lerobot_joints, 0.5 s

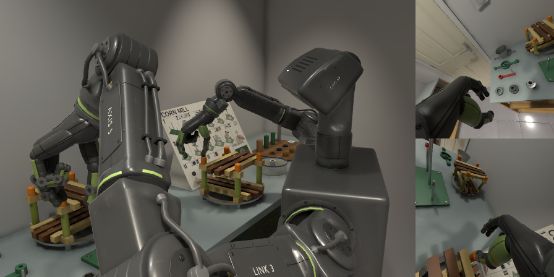R joints 101 83 -75 102 97 -79 1, 435 -406 160, -2 0 -100, 94 34 -2, 41, tips 14 21 124, 24 77 126, 6 77 125, -10 40 66, -22 39 59. L joints 131 63 -78 110 95 -106 52, 382 295 308, 0 0 -100, -100 -10 0, 32, tips 15 -23 124, 24 -71 125, 7 -70 125, -10 -40 66, -21 -39 60. Torso joints 257. Base. Camera 21 773 545, 29 -92 -26, -96 -29 -2
{"right_j1.pos": 100.8, "right_j2.pos": 83.5, "right_j3.pos": -75.1, "right_j4.pos": 102.3, "right_j5.pos": 97.0, "right_j6.pos": -78.8, "right_j7.pos": 0.9, "right_grip.pos": 43, "right_thumb_x.pos": 14.4, "right_thumb_y.pos": 21.3, "right_thumb_z.pos": 123.6, "right_index_x.pos": 23.8, "right_index_y.pos": 77.1, "right_index_z.pos": 125.6, "right_middle_x.pos": 6.4, "right_middle_y.pos": 77.4, "right_middle_z.pos": 125.4, "right_ring_x.pos": -10.0, "right_ring_y.pos": 40.4, "right_ring_z.pos": 65.8, "right_little_x.pos": -21.6, "right_little_y.pos": 39.3, "right_little_z.pos": 59.3, "left_j1.pos": 130.8, "left_j2.pos": 63.3, "left_j3.pos": -78.4, "left_j4.pos": 110.1, "left_j5.pos": 94.8, "left_j6.pos": -106.4, "left_j7.pos": 51.6, "left_grip.pos": 33, "left_thumb_x.pos": 15.3, "left_thumb_y.pos": -23.4, "left_thumb_z.pos": 124.4, "left_index_x.pos": 24.0, "left_index_y.pos": -70.6, "left_index_z.pos": 125.2, "left_middle_x.pos": 6.5, "left_middle_y.pos": -70.0, "left_middle_z.pos": 125.3, "left_ring_x.pos": -10.1, "left_ring_y.pos": -40.4, "left_ring_z.pos": 66.1, "left_little_x.pos": -21.1, "left_little_y.pos": -38.8, "left_little_z.pos": 59.7, "t1.pos": 257.3, "forward.pos": 0.0, "left.pos": 0.0, "turn_left.pos": 0.0}

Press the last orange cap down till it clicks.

{"right_j1.pos": 105.3, "right_j2.pos": 83.3, "right_j3.pos": -76.9, "right_j4.pos": 102.2, "right_j5.pos": 97.7, "right_j6.pos": -80.7, "right_j7.pos": 1.4, "right_grip.pos": 69, "right_thumb_x.pos": 14.9, "right_thumb_y.pos": 6.1, "right_thumb_z.pos": 124.7, "right_index_x.pos": 23.8, "right_index_y.pos": 84.4, "right_index_z.pos": 125.5, "right_middle_x.pos": 6.4, "right_middle_y.pos": 84.8, "right_middle_z.pos": 125.2, "right_ring_x.pos": -10.0, "right_ring_y.pos": 40.7, "right_ring_z.pos": 65.7, "right_little_x.pos": -21.4, "right_little_y.pos": 39.3, "right_little_z.pos": 59.4, "left_j1.pos": 130.8, "left_j2.pos": 63.6, "left_j3.pos": -78.3, "left_j4.pos": 110.5, "left_j5.pos": 94.8, "left_j6.pos": -106.4, "left_j7.pos": 51.6, "left_grip.pos": 33, "left_thumb_x.pos": 15.4, "left_thumb_y.pos": -23.3, "left_thumb_z.pos": 124.4, "left_index_x.pos": 24.0, "left_index_y.pos": -70.7, "left_index_z.pos": 125.2, "left_middle_x.pos": 6.5, "left_middle_y.pos": -70.1, "left_middle_z.pos": 125.2, "left_ring_x.pos": -10.1, "left_ring_y.pos": -40.4, "left_ring_z.pos": 65.5, "left_little_x.pos": -20.8, "left_little_y.pos": -38.9, "left_little_z.pos": 58.9, "t1.pos": 258.7, "forward.pos": 0.2, "left.pos": -0.1, "turn_left.pos": 0.0}
